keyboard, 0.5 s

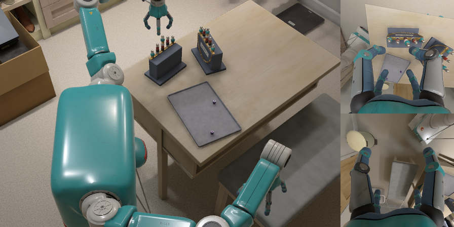R 303 1213 640, 0 100 0, -8 0 100, 126, tips 0 -73 123, 72 0 123, 0 72 123, -72 0 123. L -40 1219 1437, 1 100 -1, -4 1 100, 67, tips 0 41 123, 41 0 123, 0 -40 123, -40 0 123. Base. Camera 1514, 1 79 62, 100 -1 0

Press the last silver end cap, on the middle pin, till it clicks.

L> a27 r24 s54 z4
